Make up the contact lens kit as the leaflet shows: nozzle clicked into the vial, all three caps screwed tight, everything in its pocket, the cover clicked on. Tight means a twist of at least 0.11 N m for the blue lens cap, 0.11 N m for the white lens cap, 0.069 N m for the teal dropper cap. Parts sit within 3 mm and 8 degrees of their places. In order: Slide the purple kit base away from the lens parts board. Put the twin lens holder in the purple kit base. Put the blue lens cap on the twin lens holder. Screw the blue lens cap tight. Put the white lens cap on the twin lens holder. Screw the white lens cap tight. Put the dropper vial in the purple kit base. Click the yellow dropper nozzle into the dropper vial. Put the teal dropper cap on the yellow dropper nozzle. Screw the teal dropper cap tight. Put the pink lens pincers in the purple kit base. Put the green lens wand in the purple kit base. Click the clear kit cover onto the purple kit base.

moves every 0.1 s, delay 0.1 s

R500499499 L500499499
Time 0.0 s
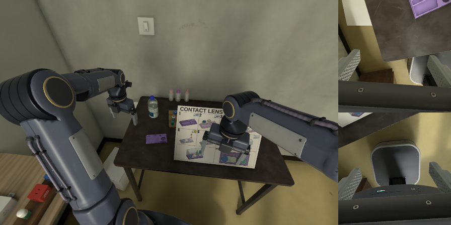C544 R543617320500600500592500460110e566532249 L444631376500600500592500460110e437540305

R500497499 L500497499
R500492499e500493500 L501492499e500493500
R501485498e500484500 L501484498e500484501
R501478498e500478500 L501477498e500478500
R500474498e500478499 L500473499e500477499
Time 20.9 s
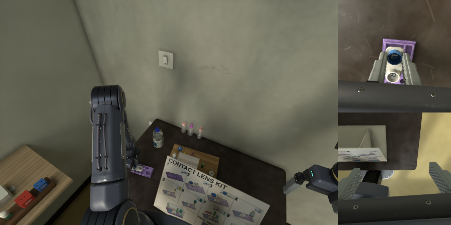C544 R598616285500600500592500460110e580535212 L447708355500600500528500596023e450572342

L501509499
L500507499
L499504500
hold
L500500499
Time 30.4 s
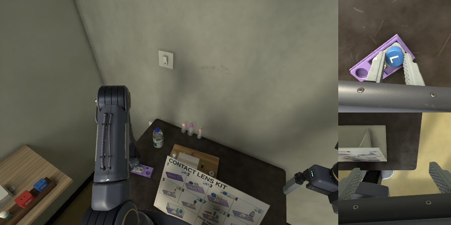C544 R598617285500600500592500460110e580535212 L447709355500600500449500586029e454573343

L500507500500503500500
L500508500500522500500
L500507500500543500500
L499503499500554500500
L499502499500557500500
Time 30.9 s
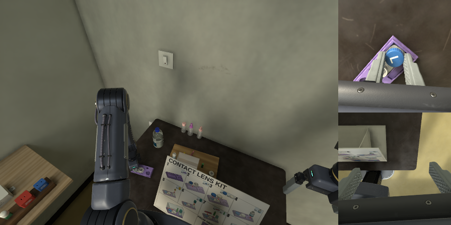C544 R598617285500600500592500460110e579535212 L448712355500600500476500597029e452576345

L499502499500557500500
L499502500500556500500
L499502500500557500500
L499502500501552500500
L499502500501535500500
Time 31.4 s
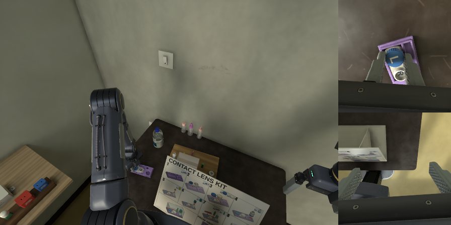C544 R598617285500600500592500460110e579535212 L447712355500600500570500572029e447576344

hold
hold
hold
L499501500500500500510
L499500500500500500507
hold
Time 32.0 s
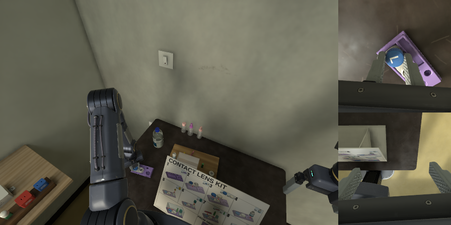C544 R598617285500600500592500460110e579535213 L447712355500600500588500547029e446576344

L500500499501497500500
L500500499500482500500
L500499498500464500500
L499499499500456500500
L499499499500454500500
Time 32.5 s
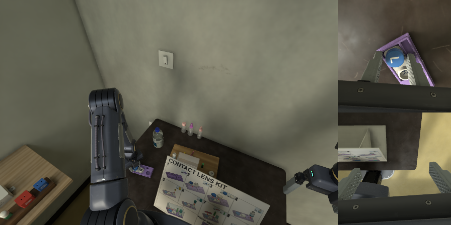C544 R598616285500600500592500460110e580535212 L447712355500600500573500568039e447576344

L499499499500454500500
L499499499501454500500
L499499498501453500500
L499500498500454499500
L500500498500454499500e502501500
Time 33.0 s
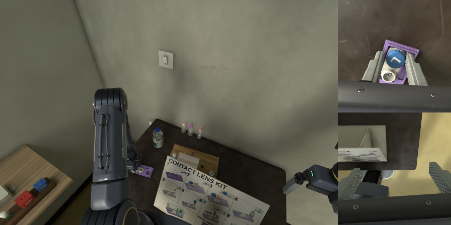C544 R598616285500600500592500460110e580535212 L447712355500600500497500600036e451576344

L500499498500458500500
L500499499500473500500
L500499499500489500500
hold
hold
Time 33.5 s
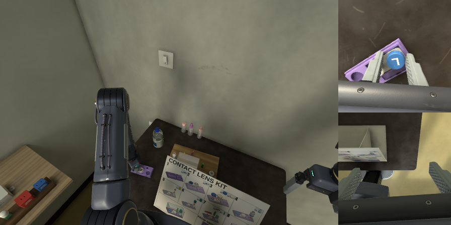C544 R598616285500600500592500460110e579535212 L447712354500600500443500582036e452575344

L500500500500501500483
hold
hold
L500499499
L500499499500503500500
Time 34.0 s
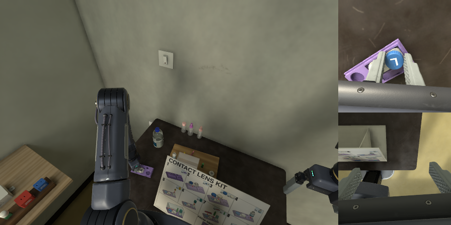C544 R598616285500600500592500460110e580535212 L447712354500600500443500582029e453575344

L500501500501520500500
L499503501501539500500
L499502501500549500500
L499502501500550501500
L500502501500550501500
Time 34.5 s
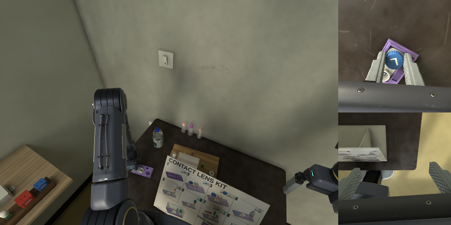C544 R598616285500600500592500460110e579535212 L447712355500600500494500600029e450576345

L500502501500551500500
L500502501500552500500
L500502501501550500500
L501502501501550500500
L501502500500548500500
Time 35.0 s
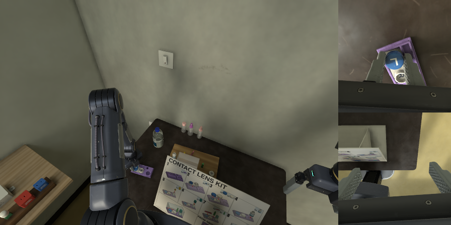C544 R598616285500600500592500460110e579535212 L447712355500600500575500566029e446576344

L500502500500532501500
hold
hold
hold
L499501500500500500510
L499500500500500500507
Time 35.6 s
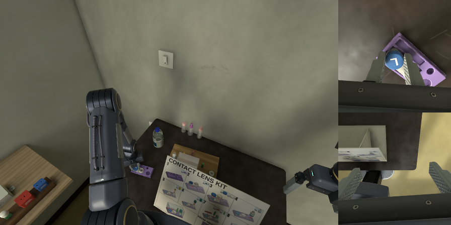C544 R598616285500600500592500460110e580535212 L447712356500600500594500534029e445576344

hold
L500500499501497500500
L500499498501481500500
L500498498500464500500
L500498498500456500500
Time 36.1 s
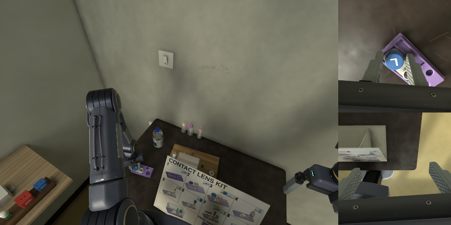C544 R598616285500600500592500460110e580535212 L447712355500600500590500544036e445576344

L500499498500454500500
L500499498500453500500
L500499498500453500500
L501499499500453500500
L501499499500453500500e504500501
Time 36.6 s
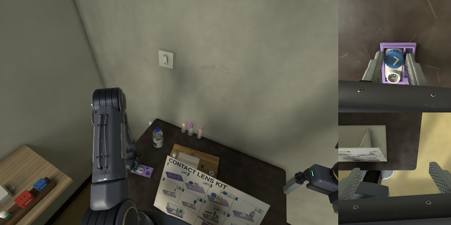C544 R598616285500600500592500460110e580535212 L447712355500600500528500596036e450575344

L501500499501454500500
L500500499501457500500
L500500499500473500500
hold
L500499499
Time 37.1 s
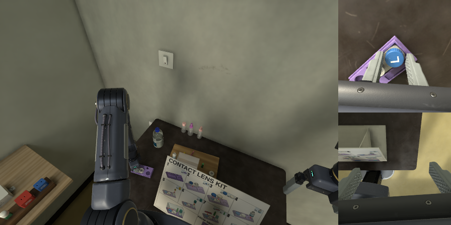C544 R598616285500600500592500460110e580535212 L448712355500600500455500589036e452576345

hold
L500499499500500500464
hold
hold
hold
L500500500
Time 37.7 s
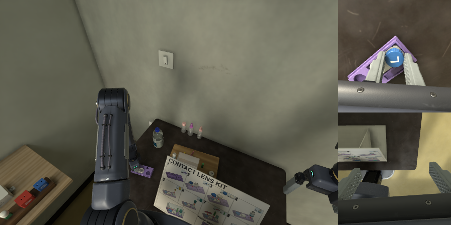C544 R598616285500600500592500460110e580535212 L448712355500600500454500589029e453576345

L500502500
L500504500
L500506500
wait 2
L500505499501504500500
L500505499501520500500
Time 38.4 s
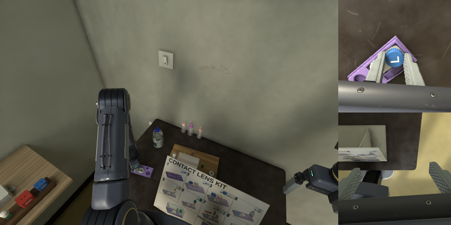C544 R598617285500600500592500460110e579535213 L448712355500600500454500589029e453576345

L500506499500538500500
L500506500500548500500
L500505500500549500500
L500505500500549500500
L500505499500550500500
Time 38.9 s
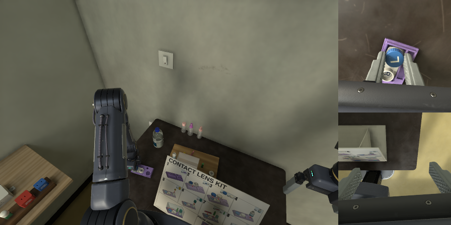C544 R598616285500600500592500460110e579535213 L448712355500600500514500599029e450576345

L500506499500547500500
L500505500500538500500
L500505500500527500500
L500505500500515500500
hold
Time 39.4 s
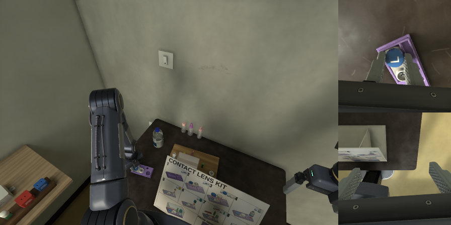C544 R598616285500600500592500460110e579535213 L448712355500600500576500565029e447576344

hold
L500499500500500500512
hold
L500499499
L499497498501501500500
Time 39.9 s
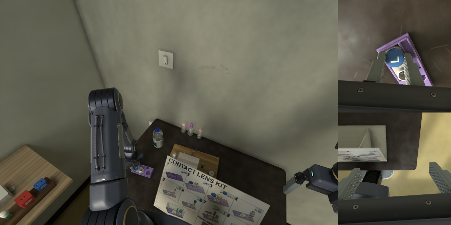C544 R598616285500600500592500460110e580535212 L448712355500600500578500562029e447576344

L499488498
L500477500
L504462503
L510453506
L522456515
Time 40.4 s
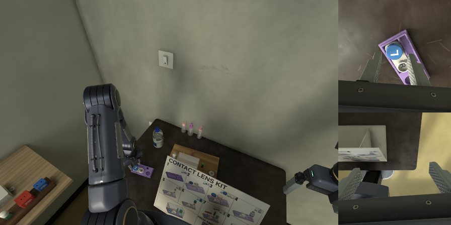C544 R598616285500600500592500460110e580535212 L448703355500600501579500562041e447568339

L533467523
L542482530
L545493531
L548499530
L550500527500500499500
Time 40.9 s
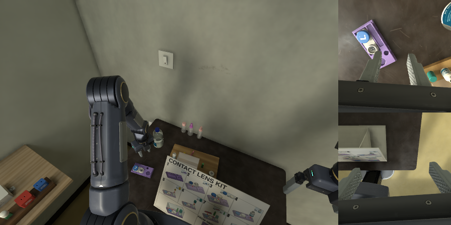C544 R598616285500600500592500460110e579535212 L465689368499600500579500562041e457559334

L553500518
L555500507e532509503
L555500495e534506499
L555500486e536503494
L554500479e537501491
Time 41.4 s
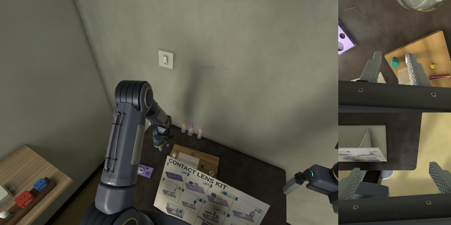C544 R598616285500600500592500460110e579535212 L493689375500600500579500562041e474564337

L553501476
L552501475
L552501475
L552500475
L552500475
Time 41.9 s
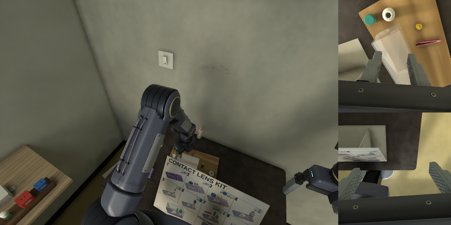C544 R598617285500600500592500460110e579535212 L521690364500600501579500562041e494565330

L551500475
L551502476
L550509476
L545517478
L533526483
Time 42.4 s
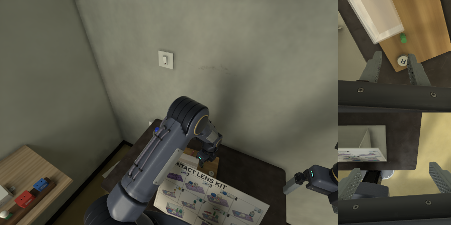C544 R598617285500600500592500460110e579535212 L548692351500600501579500562041e512570321

L521530490
L509527496
L503519499
L499509500
hold
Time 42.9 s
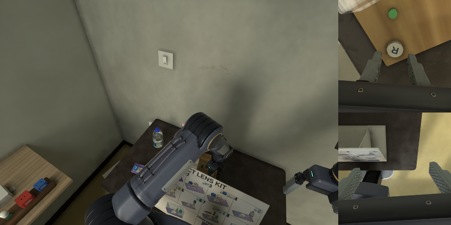C544 R598617285500600500592500460110e579535212 L559705346500600500579500562041e521582319

hold
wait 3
L498499500
hold
hold
L499499500
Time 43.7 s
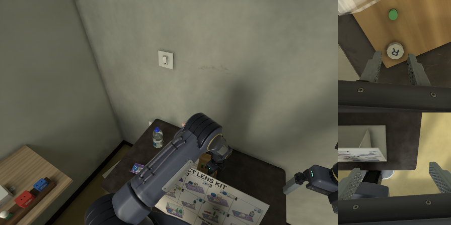C544 R598617285500600500592500460110e579535212 L558705346500600501579500562041e521583319

hold
L499500500
L499504500
L499508500
L500511500499499500500
L500512500
L499511500
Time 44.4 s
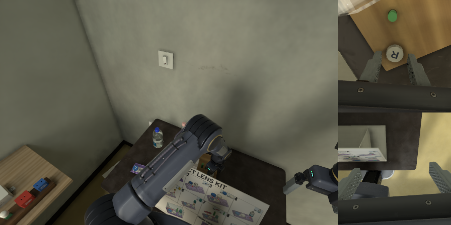C544 R598617285500600500592500460110e579535212 L559708347500600500579500562041e522585320

L499507500
L499504499
hold
L499499500
hold
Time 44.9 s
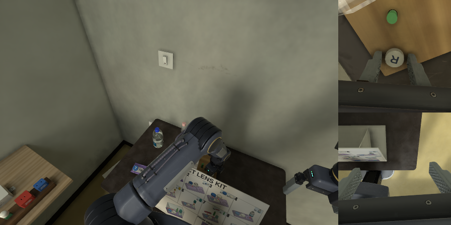C544 R598617285500600500592500460110e579535212 L559712346500600500578500562041e523589321

L499499500500500500478
hold
hold
hold
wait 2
L498498499
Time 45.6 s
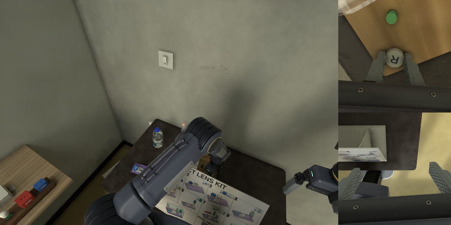C544 R598617285500600500592500460110e579535212 L559712347500600500578500562029e523589321

L498489499500499499500
L498477500501496499500
L494463502500492500500e489471496
L487455504500489501500e483464496
L473458509500486500500e477463499
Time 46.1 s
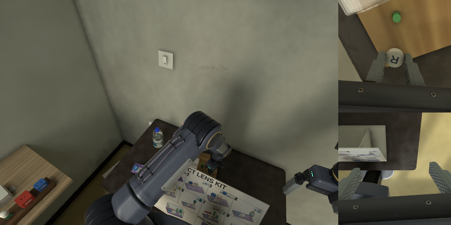C544 R598617285500600500592500460110e579535212 L557701347500600500573500568029e520581319

L460469513500484500500
L451483517499483500500
L447493518499482500500
L446500519500481500500
L447500518500481500500
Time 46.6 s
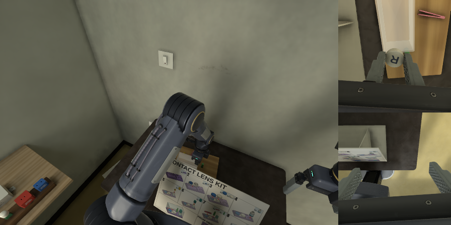C544 R598617285500600500592500460110e579535212 L535690355501600500549500587029e507566322

L445500519500480501500
L446500519500480501500
L446501518500480500500
L445500517500480500500
L445500513500480500500
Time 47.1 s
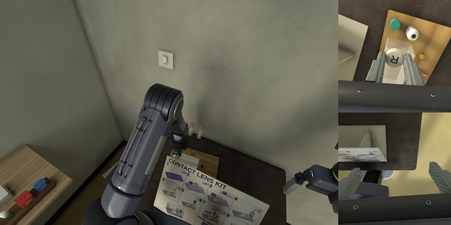C544 R598617285500600500592500460110e579535212 L507690365501600500515500599029e494563329

L444500507500480500500
L444501499501480500500
L444501490501480501500
L447500481500481501500
L450502475500483500500
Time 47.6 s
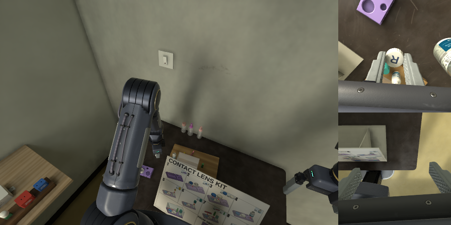C544 R598616285500600500592500460110e579535212 L479691365500600501479499598029e479561333

L452509472500484500500
L457517474500485500500
L468526480499487500500
L480531487500490500500
L491526494500493500500
